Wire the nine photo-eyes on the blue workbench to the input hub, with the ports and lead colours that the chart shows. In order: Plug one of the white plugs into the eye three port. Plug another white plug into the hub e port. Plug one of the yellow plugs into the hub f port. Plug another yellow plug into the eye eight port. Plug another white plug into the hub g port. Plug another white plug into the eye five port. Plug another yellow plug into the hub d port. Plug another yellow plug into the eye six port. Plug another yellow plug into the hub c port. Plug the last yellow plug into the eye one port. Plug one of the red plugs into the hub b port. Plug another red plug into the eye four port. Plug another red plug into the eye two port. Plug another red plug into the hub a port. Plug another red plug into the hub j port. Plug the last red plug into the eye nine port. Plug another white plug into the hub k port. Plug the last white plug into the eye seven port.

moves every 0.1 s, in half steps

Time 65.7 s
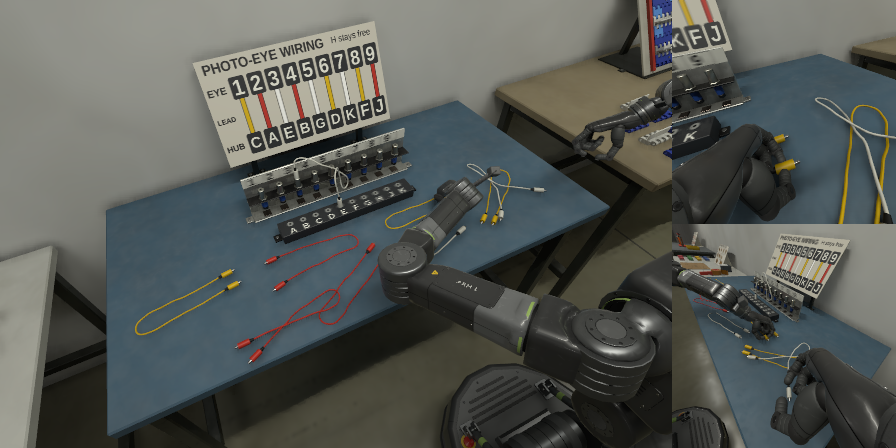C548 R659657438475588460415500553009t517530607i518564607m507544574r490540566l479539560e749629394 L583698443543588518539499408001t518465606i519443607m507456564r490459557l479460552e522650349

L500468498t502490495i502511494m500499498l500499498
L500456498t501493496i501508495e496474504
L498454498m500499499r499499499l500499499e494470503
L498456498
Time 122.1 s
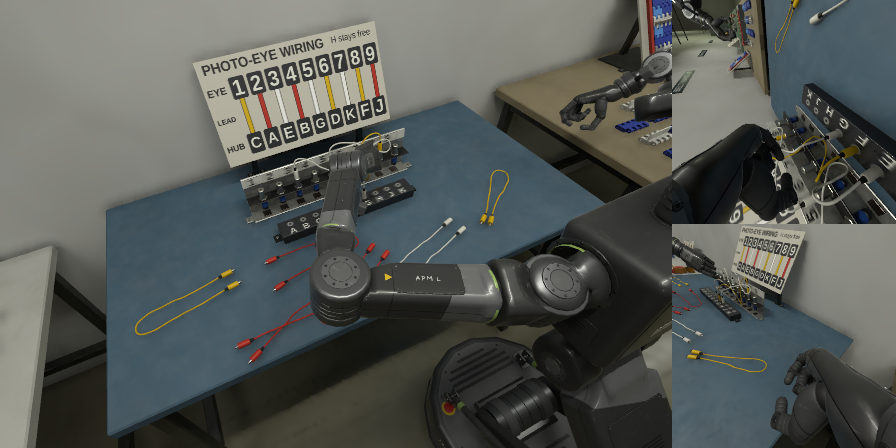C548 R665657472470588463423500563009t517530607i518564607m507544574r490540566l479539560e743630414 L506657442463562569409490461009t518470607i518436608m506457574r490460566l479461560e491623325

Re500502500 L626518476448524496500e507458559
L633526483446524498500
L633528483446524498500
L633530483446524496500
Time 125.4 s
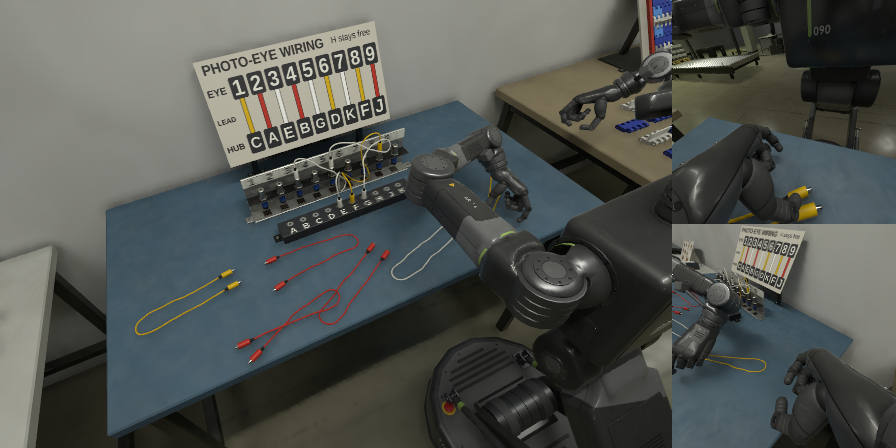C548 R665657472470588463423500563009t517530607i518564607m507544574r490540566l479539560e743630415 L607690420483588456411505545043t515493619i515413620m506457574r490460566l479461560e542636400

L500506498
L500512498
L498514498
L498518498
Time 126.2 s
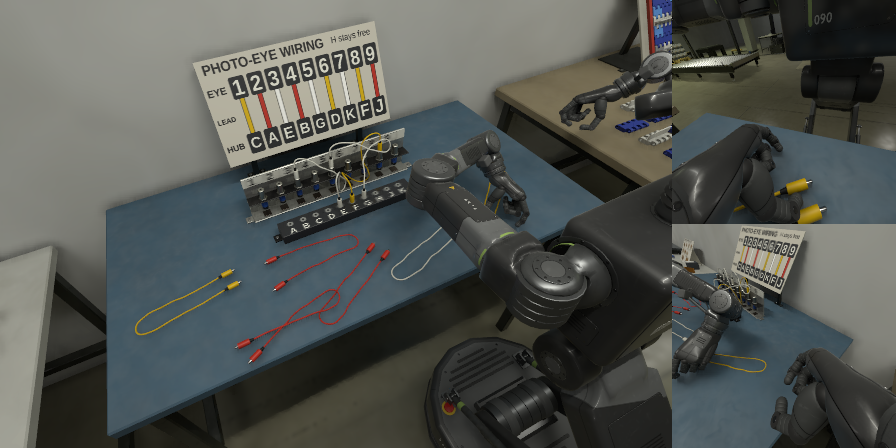C548 R665657472470588463423500563009t517530607i518564607m507544574r490540566l479539560e743630415 L607695420483588457411505545043t516493619i515413620m506457574r490460566l479461560e543639400

hold
Lt498500501
L496504496498500498500t497500501
hold
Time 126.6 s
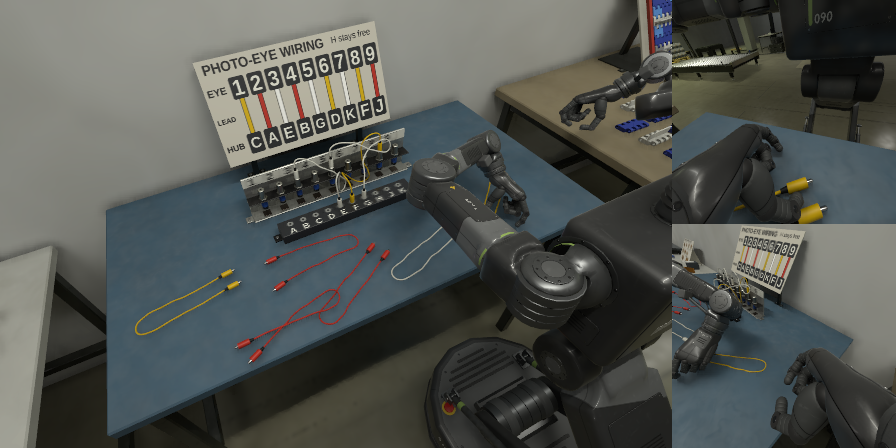C548 R665657472470588463423500563009t517530607i518564607m507544574r490540566l479539560e743630415 L607695420482588457411504545043t517493619i515413620m506457574r490460566l479461560e543639400

Lt496500500
hold
L498506496t497496494i500506492
L498508496t499489487i501511487
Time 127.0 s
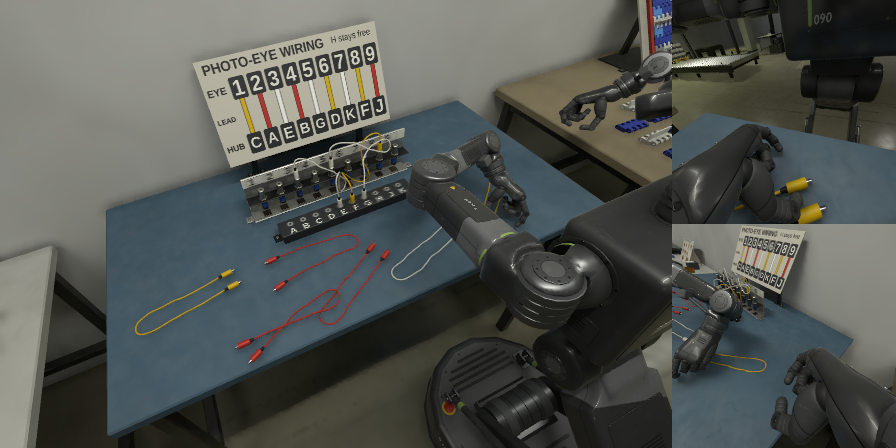C548 R665657472470588463423500563009t517530607i518564607m507544574r490540566l479539560e743630415 L607695420482588456411504545042t517492618i515415619m506457574r490460566l479461560e543639400

L499510494500498498500t500488488i502511489
L499508494500494500500t502490493i502510495
L499508494500490502500t501494498
L497510494500486502500i500505500
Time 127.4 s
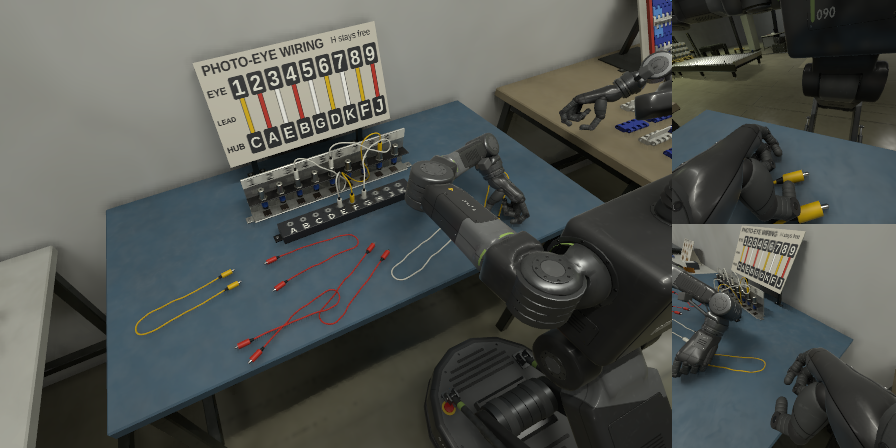C548 R665657472470588463423500563009t517530607i518564607m507544574r490540566l479539560e743630415 L607697419484588456409504542022t517479607i517429608m506457574r490460566l479461560e542640400

L496510496500482502500i500505500e481498492
L496504498502478502500
L498500498502478502500t500499500
L498500496502476502500t500497500
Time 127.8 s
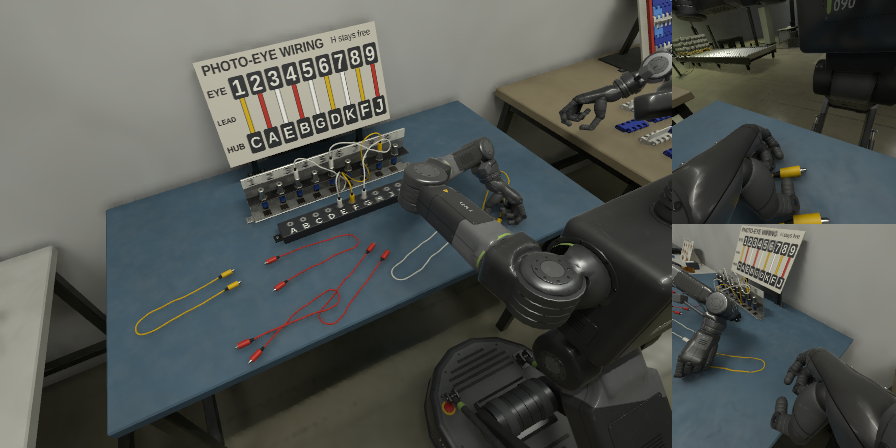C548 R665657472470588463423500563009t517530607i518564607m507544574r490540566l479539560e743630415 L607698419487588455405502531017t517477606i517433608m506457574r490460566l479461560e538639398

L498500496502478502500t500497501
L498498498502480502500t500499500i500502499
L498498498500486502500t500496499i501505498m500500498r500500498l500500498
L498498498500492500500t500498500i500499500m500500501r500500501l500500499
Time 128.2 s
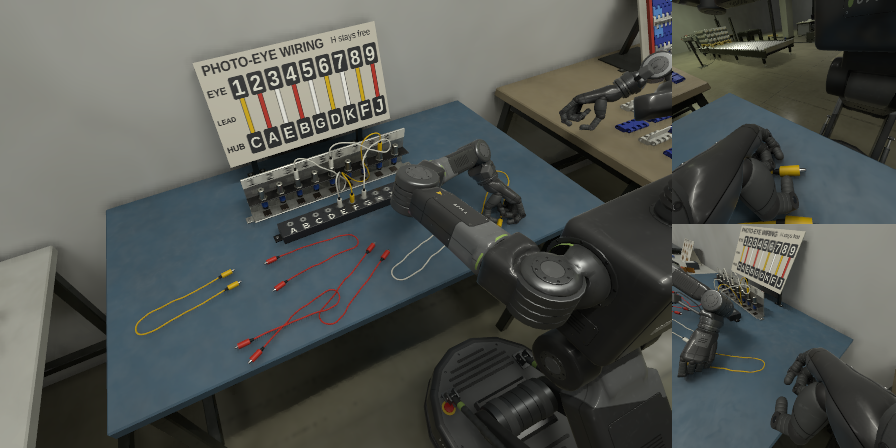C548 R665657472470588463423500563009t517530607i518564607m507544574r490540566l479539560e743630415 L607698419492588454401500516013t517474606i518435607m506457574r490460566l479461560e534639396

Li500498501m500500501r500500501
Lr500500501l500500501
hold
hold
Lt501499500i500502499
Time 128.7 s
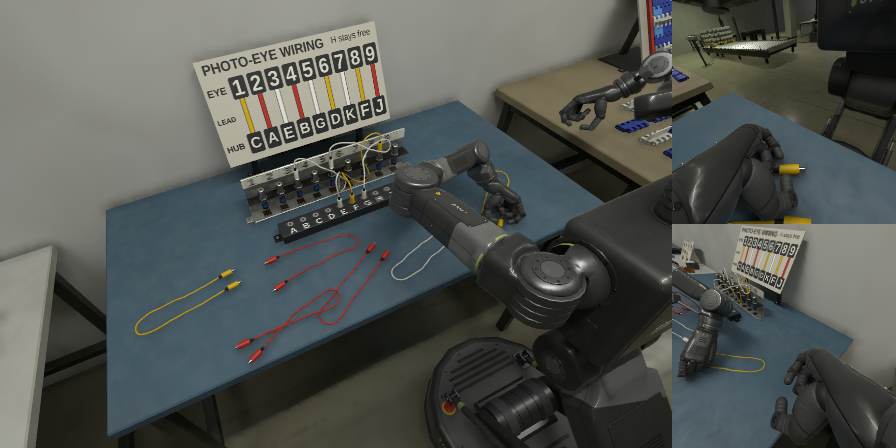C548 R665657472470588463423500563009t517530607i518564607m507544574r490540566l479539560e743630415 L607698419493588454401500515012t517472606i518433608m506457575r490460566l478461560e533639395

Lt501496499i501504498m500500498r500500498l501500499
L498498498500502500500t501500500i500501500m500500499r500500499l501500500
L498498496500508500500t500500501m499500500r500500501
L498500496500516500500t500501501m500500501r500500501
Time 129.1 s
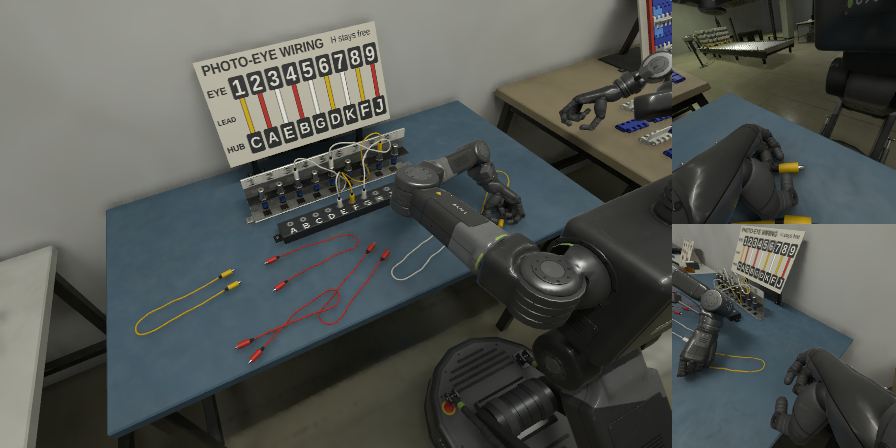C548 R665657472470588463423500563009t517530607i518564607m507544574r490540566l479539560e743630415 L606698419492588454402500519010t518471607i518435608m506457574r490460566l479461559e534639396

L496500496500524500500
L495500493500528500500e530496516
L495498493500530500500t499501500
L497498494502528500500
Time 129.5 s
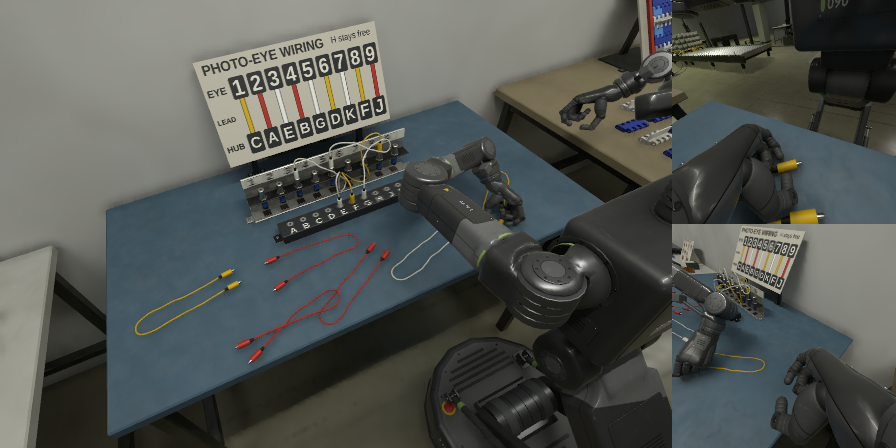C548 R665657472470588463423500563009t517530607i518564607m507544574r490540566l479539560e743630414 L606698418484588456406501534010t518471607i518435608m506457574r490460566l479461560e539639398

L497500494500522500500
L499500494500514500500
hold
L498498498
